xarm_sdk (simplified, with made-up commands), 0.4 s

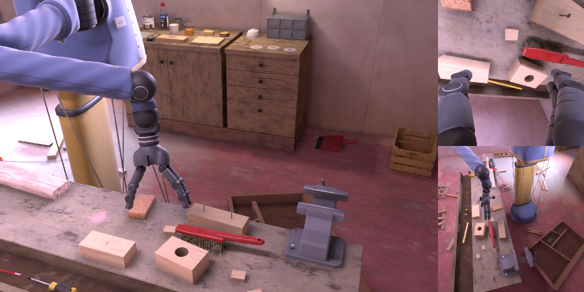R 536 -744 1031, 15 -29 -94, 99 8 13, 152, tips 0 -92 177, 15 90 178, -15 90 178. Camera 961 -1671 1775, -21 85 -49, 97 22 -3
arm.set_servo_cartesian([536.0, -743.9, 1030.9, 172.2, 17.5, 92.5])
arm.set_gripper_position(850)
arm.move_thumb(0.0, -91.7, 176.8)
arm.move_index(15.2, 90.3, 178.2)
arm.move_middle(-15.2, 90.3, 178.2)

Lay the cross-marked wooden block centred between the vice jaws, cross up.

arm.set_servo_cartesian([447.0, -800.7, 1028.3, 174.7, 11.0, 85.7])
arm.move_thumb(0.0, -91.5, 176.8)
arm.move_index(15.2, 90.1, 178.2)
arm.move_middle(-15.2, 90.1, 178.2)
